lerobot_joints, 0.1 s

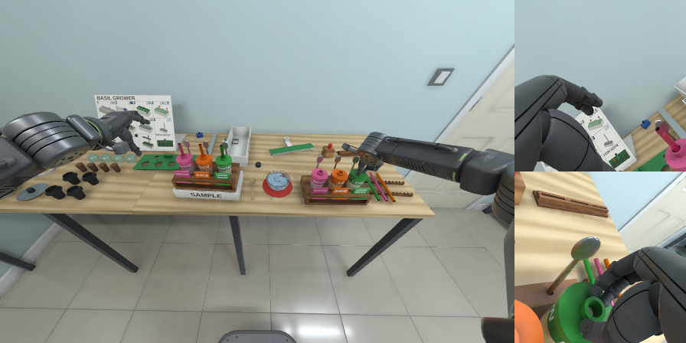R joints 100 49 -121 76 61 -62 91, 632 -409 132, 3 0 -100, 64 -77 2, 21, tips 13 24 104, 20 58 105, 5 57 105, -8 36 47, -18 35 43. L joints 76 81 -61 125 45 -56 55, 544 321 347, 52 0 -85, -85 0 -52, 81, tips 13 8 104, 20 -87 105, 5 -87 106, -9 -34 55, -18 -33 50. Torso joints 774. Base. Head 0 43. Camera 135 1 600, 73 0 -68, 0 -100 0
{"right_j1.pos": 99.5, "right_j2.pos": 48.8, "right_j3.pos": -120.9, "right_j4.pos": 75.7, "right_j5.pos": 61.4, "right_j6.pos": -61.8, "right_j7.pos": 91.1, "right_grip.pos": 26, "right_thumb_x.pos": 12.5, "right_thumb_y.pos": 24.2, "right_thumb_z.pos": 103.5, "right_index_x.pos": 19.9, "right_index_y.pos": 58.4, "right_index_z.pos": 105.3, "right_middle_x.pos": 5.0, "right_middle_y.pos": 56.9, "right_middle_z.pos": 104.7, "right_ring_x.pos": -8.1, "right_ring_y.pos": 35.7, "right_ring_z.pos": 47.1, "right_little_x.pos": -18.3, "right_little_y.pos": 34.8, "right_little_z.pos": 42.5, "left_j1.pos": 75.7, "left_j2.pos": 80.8, "left_j3.pos": -61.4, "left_j4.pos": 124.9, "left_j5.pos": 44.5, "left_j6.pos": -55.7, "left_j7.pos": 55.4, "left_grip.pos": 100, "left_thumb_x.pos": 12.8, "left_thumb_y.pos": 7.8, "left_thumb_z.pos": 104.1, "left_index_x.pos": 20.1, "left_index_y.pos": -86.9, "left_index_z.pos": 105.1, "left_middle_x.pos": 5.1, "left_middle_y.pos": -87.3, "left_middle_z.pos": 105.7, "left_ring_x.pos": -8.6, "left_ring_y.pos": -34.4, "left_ring_z.pos": 55.0, "left_little_x.pos": -17.6, "left_little_y.pos": -32.9, "left_little_z.pos": 49.7, "t1.pos": 773.9, "forward.pos": 0.0, "left.pos": 0.0, "turn_left.pos": 0.0, "pan.pos": 0.1, "tilt.pos": 43.0}

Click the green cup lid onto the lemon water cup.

{"right_j1.pos": 99.7, "right_j2.pos": 48.9, "right_j3.pos": -120.9, "right_j4.pos": 75.9, "right_j5.pos": 61.3, "right_j6.pos": -62.0, "right_j7.pos": 91.1, "right_grip.pos": 52, "right_thumb_x.pos": 12.5, "right_thumb_y.pos": 11.2, "right_thumb_z.pos": 104.5, "right_index_x.pos": 19.8, "right_index_y.pos": 66.8, "right_index_z.pos": 105.3, "right_middle_x.pos": 5.0, "right_middle_y.pos": 66.9, "right_middle_z.pos": 105.7, "right_ring_x.pos": -8.1, "right_ring_y.pos": 34.7, "right_ring_z.pos": 50.1, "right_little_x.pos": -18.3, "right_little_y.pos": 33.8, "right_little_z.pos": 45.5, "left_j1.pos": 75.7, "left_j2.pos": 80.8, "left_j3.pos": -61.4, "left_j4.pos": 125.0, "left_j5.pos": 44.5, "left_j6.pos": -55.8, "left_j7.pos": 55.4, "left_grip.pos": 100, "left_thumb_x.pos": 12.9, "left_thumb_y.pos": 7.9, "left_thumb_z.pos": 104.3, "left_index_x.pos": 20.1, "left_index_y.pos": -86.1, "left_index_z.pos": 105.3, "left_middle_x.pos": 5.0, "left_middle_y.pos": -87.4, "left_middle_z.pos": 105.6, "left_ring_x.pos": -8.7, "left_ring_y.pos": -34.3, "left_ring_z.pos": 54.5, "left_little_x.pos": -17.3, "left_little_y.pos": -33.0, "left_little_z.pos": 49.8, "t1.pos": 773.8, "forward.pos": 0.1, "left.pos": 0.0, "turn_left.pos": 0.0, "pan.pos": 0.2, "tilt.pos": 43.0}
